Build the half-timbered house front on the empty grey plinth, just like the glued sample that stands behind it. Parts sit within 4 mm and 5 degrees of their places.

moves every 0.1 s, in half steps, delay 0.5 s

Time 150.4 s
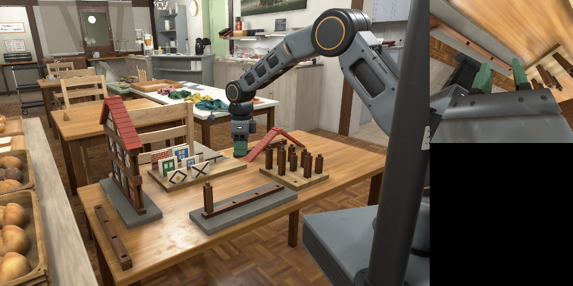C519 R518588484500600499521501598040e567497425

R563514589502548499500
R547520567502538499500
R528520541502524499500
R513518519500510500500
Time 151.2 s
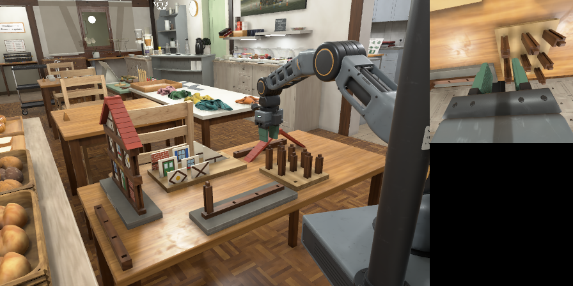C519 R546593523500600499583500555040e576514448

hold
hold
R499516498
R499532498502502499500
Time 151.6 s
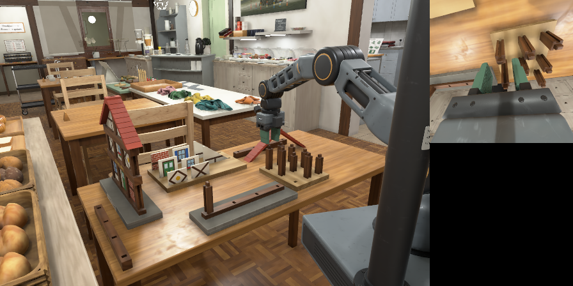C519 R547595525500600499584500554040e576517450

R497544499
R498542501
R500536500
R500528500501500502460
R500516500
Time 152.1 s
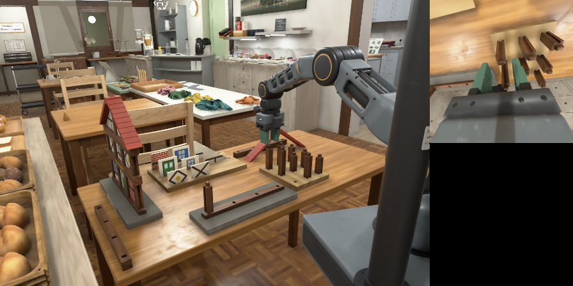C519 R547596525500600499584500554040e576518450

R500510500
R500506500
hold
hold
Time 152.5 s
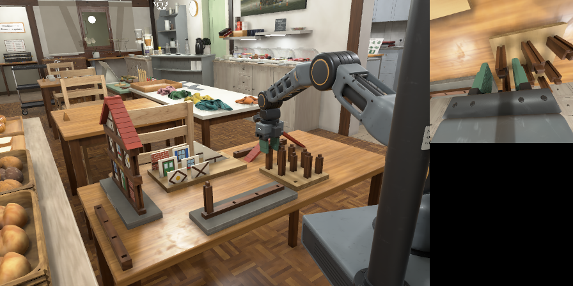C519 R547605525500600500585500553040e575521452

hold
hold
hold
R500480500
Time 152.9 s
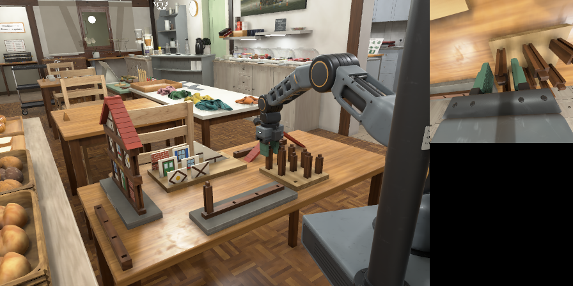C519 R546608525500600500585500553032e575522453

R502460499
R499440496500498500500
R494428489499494498500
R485434473499484498500
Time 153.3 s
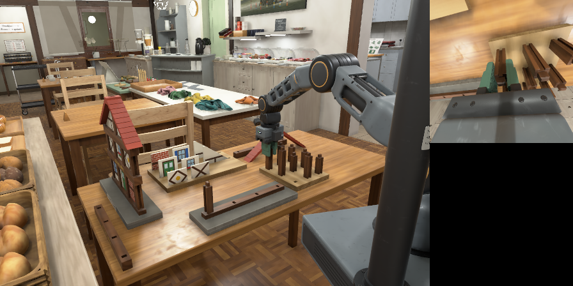C519 R546608525500600500585500553020e575522453

R477450457500472500500
R467474439498460501500
R458490423498450501500
R454502416500444500500
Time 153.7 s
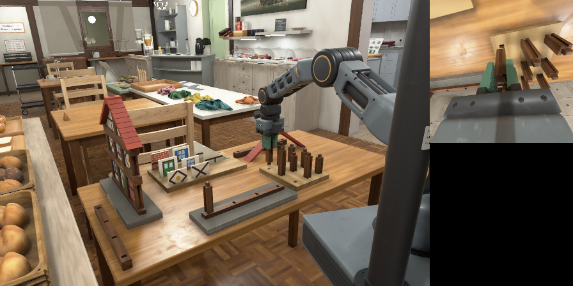C519 R546598524500600500584500554020e576518451

R452504412500442500500
R452504411500442500500
R452504412500444500500
R451504415498444501500
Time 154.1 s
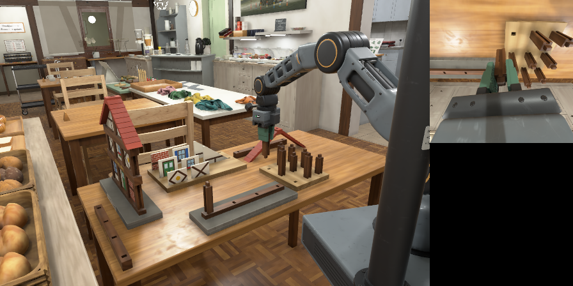C519 R541589514500600500569500572020e575509443

R451504415497442499500
R452502411499442498500
R452502411500442500500
R452504412498442501500
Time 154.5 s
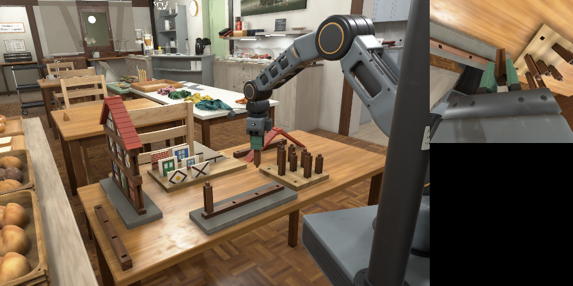C519 R530590494500600501532500595020e572500433

R454508416498444501500
R459516425500452500500
R468522441500462500500
R481522466498478501500
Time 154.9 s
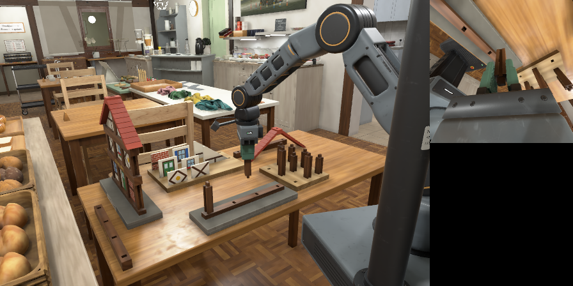C519 R520591476501600500490500599020e569495424

R491518486498490501500
R497512497
R500508500
hold
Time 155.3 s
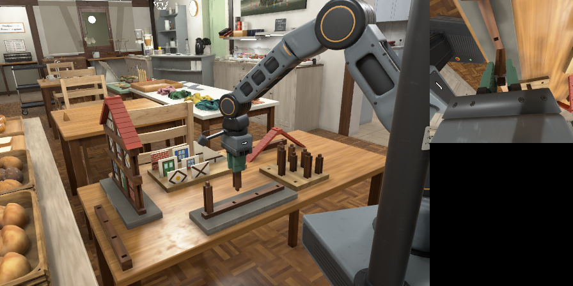C519 R510593458501600500453500588020e565493416

hold
hold
R500500500
R500504500501500502500
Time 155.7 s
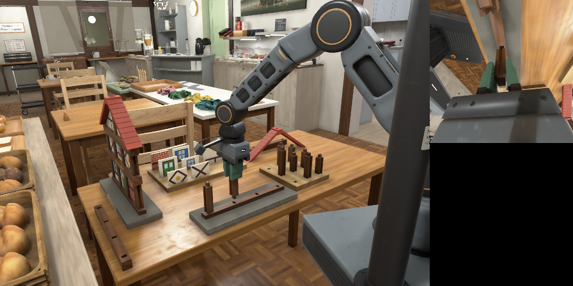C519 R509597455500600499446501584020e563494415

R500508500
R500510500
R500510500
R500510500
R500510500
R500510500
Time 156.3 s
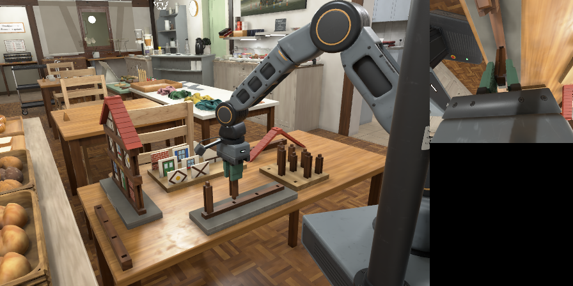C519 R509598455500600500446500584020e562495416

R500508500
R500508500
R500510500
R500510500
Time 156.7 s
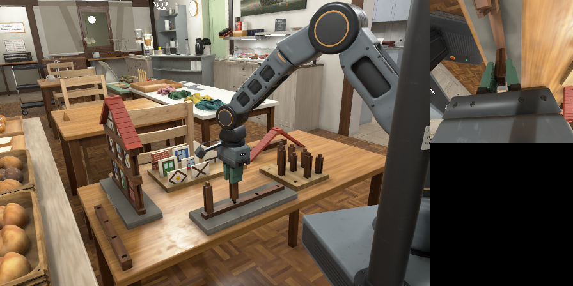C519 R509600455500600500446500584020e562495416

R500508500
hold
hold
R500500500500500500516
